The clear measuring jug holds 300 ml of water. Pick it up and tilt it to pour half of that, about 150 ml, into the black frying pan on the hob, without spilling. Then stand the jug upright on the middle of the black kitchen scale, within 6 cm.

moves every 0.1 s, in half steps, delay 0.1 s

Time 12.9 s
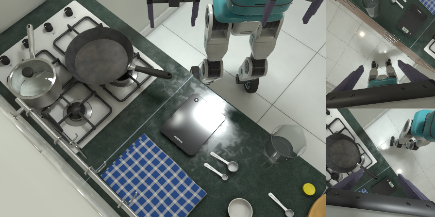C565 R508716429500600500600500505128e477670494 L601711426500600500400500495128e670663447

hold
R501500499499502499500
R503502497498504494496
R507506496498506489500
R509508492495510483496
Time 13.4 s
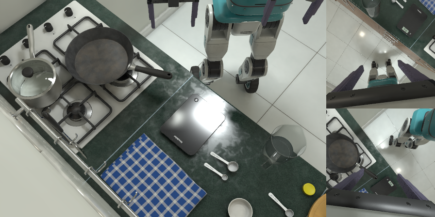C565 R508716428503600499600497503124e476671494 L601711426500600500400500495128e670663447

R512510489492516475500
R515510487488520468495
R518512484487522464500
R521514481486526459494
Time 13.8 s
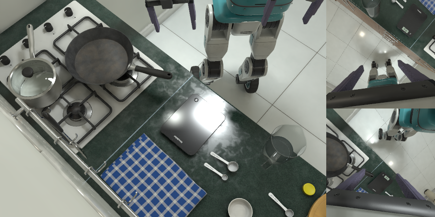C565 R511719426522597490597477491115e472680496 L601711426500600500400500495128e670663447

R521514479486528457500
R521512479487526455495
R521512479487526455500
R521510479486526457493
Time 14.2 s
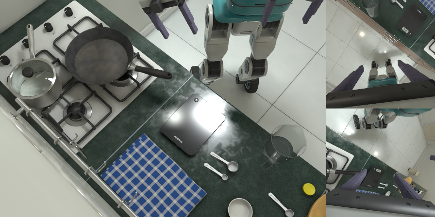C565 R516722421551580470577441476104e467719494 L601711426500600500400500495128e670663447

R520510474489526457500
R522512470491526457490
R525512462496524456500e538588504
R530510452499520453488e537572505
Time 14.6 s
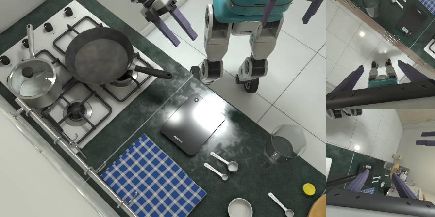C565 R520724415566560454552420469087e473740491 L601711426500600500400500495128e670663447

R535512440504520454500
R541514429510518454490
R546516422515516457500
R549518417521518460493
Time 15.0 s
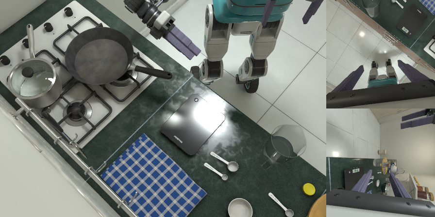C565 R530727399577536446512410458065e482755489 L601711426500600500400500495128e670664447

R551520415526520463500
R553522415531520465495e525514459
R553524415535522467500e527510452
R553526415539522471495e526502448
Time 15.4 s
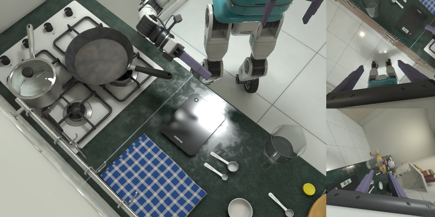C565 R540731383577528443485421441053e486757483 L601711426500600500400500495128e670663447

R555528417540522473500e528498444
R555528417541524474496e535498440
R555530417541524474500
R555528417540522473495
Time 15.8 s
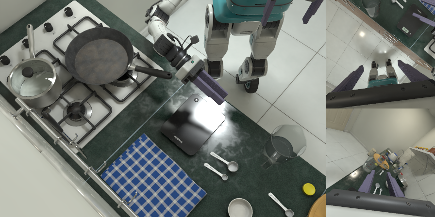C565 R552737364573530439459447425044e493757470 L601711426500600500400500495128e670663447

R555530417540522473500
R555530420540522476496
R553532424537522478500
R550538429532518479500
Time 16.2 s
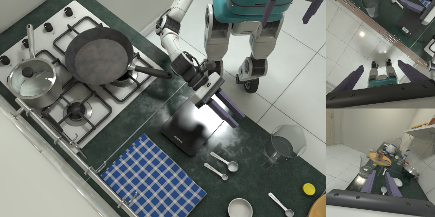C565 R566744344570535437438485423035e507755453 L601711426500600500400500495128e670663447

R544544438525514483500
R540550446519512488500
R535552455513510494500
R528552465506506498500
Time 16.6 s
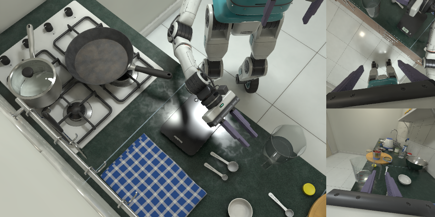C565 R576755332568537437431503428035e518753445 L601711426500600500400500495128e670663447

R520546474501502499500
R517538483
R512528487e522504494
R508518491e517504495
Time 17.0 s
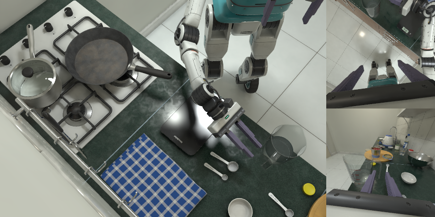C565 R579763328568537437431504428035e523753444 L601711426500600500400500495128e670663447

R504510496
hold
hold
hold
hold
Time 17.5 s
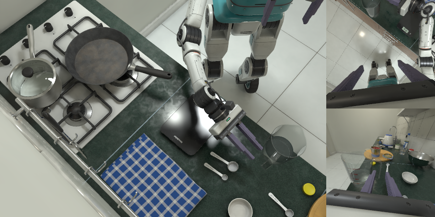C565 R580764327568537437431504428035e525754443 L601711426500600500400500495128e670664447

R503502495
R509506489
R521510481
R530516476
R533518471
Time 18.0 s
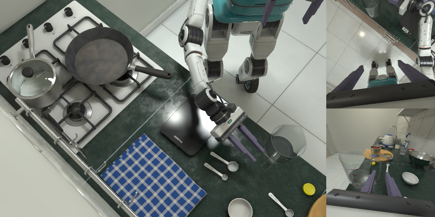C565 R583766324568537437431504428035e529751440 L601711426500600500400500495128e670664447

R532518469
R530516471
R526516475
R521512479
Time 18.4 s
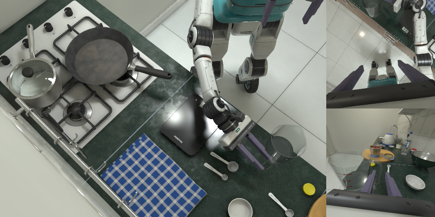C565 R590770318568537437431504428035e538744435 L601711426500600500400500495128e670663447

R518510484
R513506488
R509504492
hold
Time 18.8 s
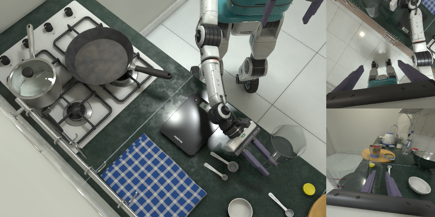C565 R594772315568537437431504428035e543738432 L601711426500600500400500495128e670664447

hold
hold
R499502499500500500465
hold
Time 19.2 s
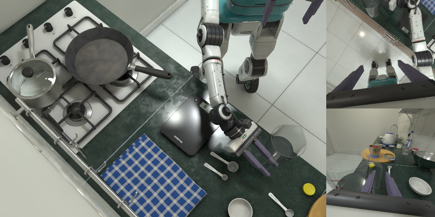C565 R594772315568537437431504428035e543737432 L601711426500600500400500495128e670664447

hold
hold
hold
hold
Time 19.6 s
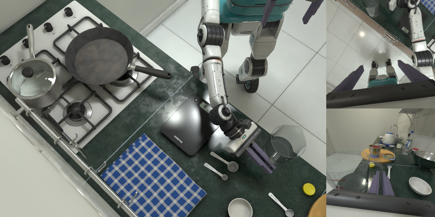C565 R594772314568537437431504428010e543737431 L601711426500600500400500495128e670664447

hold
hold
R500494500
R500488500
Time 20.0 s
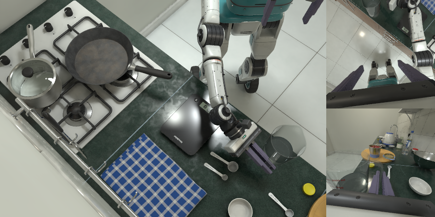C565 R594772314568537437431504428010e543737431 L601711426500600500400500495128e670664447

R500474500
R501462501501500499500
R500456503
R500452503502500496500
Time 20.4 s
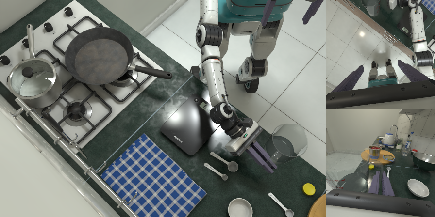C565 R594767314567538437431503428010e541738432 L601711426500600500400500495128e670664447

R501454501
R500460500
R499472501
R499482501
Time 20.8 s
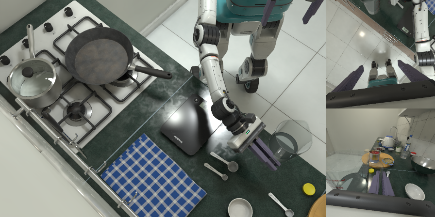C565 R594759314568537436431503428010e539738432 L601711426500600500400500495128e670664447

hold
R501494501503500497500
hold
hold
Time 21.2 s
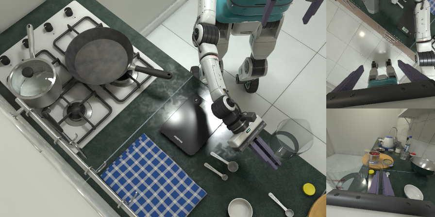C565 R594757314568538437431504428010e539737432 L601711426500600500400500495128e670664447

hold
hold
hold
R501496501
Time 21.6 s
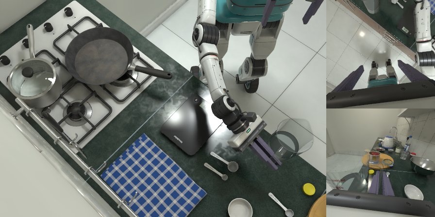C565 R594757314568538437431504428010e539737432 L601711426500600500400500495128e670664447

hold
hold
hold
R491490505
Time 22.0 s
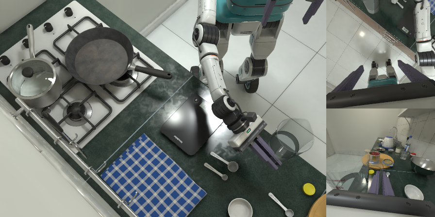C565 R594757314568538437431504428010e539737432 L601711426500600500400500495128e670664447

R481480512503502497500
R465466518503504497500
R452452524500506497500e455528518
R439440530500506497500
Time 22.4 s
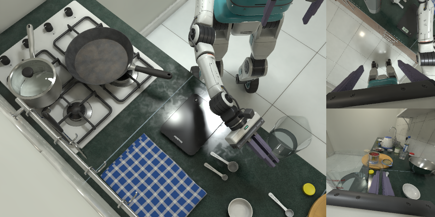C565 R589752317566538435429504430010e531742434 L601711426500600500400500495128e670664447

R430434535502508496500
R425430536503508497500
R425432536501508499500
R424440538501508499500
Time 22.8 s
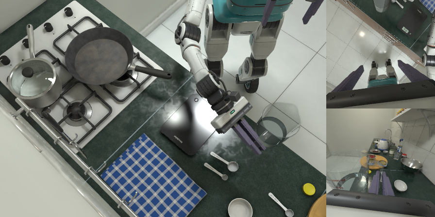C565 R573738325562538432425504434010e518743439 L601711426500600500400500495128e670664447

R419454542501510499500
R415468546500510500500e445514538
R410480550500510500500
R407488552500512500500
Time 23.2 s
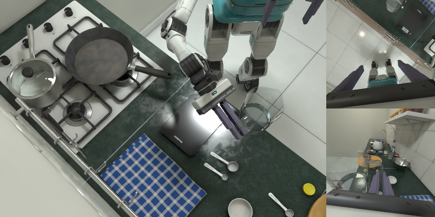C565 R558730333557538428421503439010e508745445 L601711426500600500400500495128e670664447

R406492554500512503500
R406494554500512503500
R405494552500512503500e448508559
R406494554501512501500
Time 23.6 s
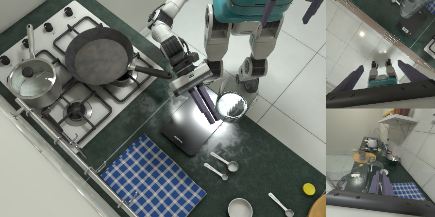C565 R538729345549539422416500446010e495747457 L601711426500600500400500495128e670664447

R406494554501512501500
R405492552499512501500
R405494552499514501500
R403494553500514503500e469500565
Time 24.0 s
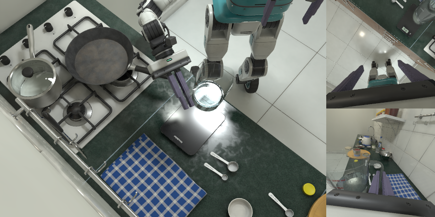C565 R518728357541540418411497454010e484747471 L601711426500600500400500495128e670664447

R403494553500512503500
R403494553500512503500
R403494553501514501500
R403492553499514501500
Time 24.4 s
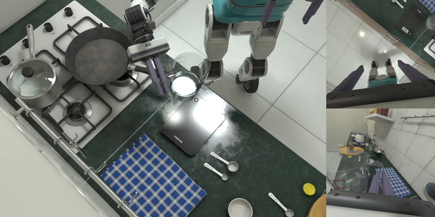C565 R498727369532540414408493462010e479747485 L601711426500600500400500495128e670664447

R403494553499514501500
R404496555500514503500
R403494556500514503500
R402494555500512500500e506514519
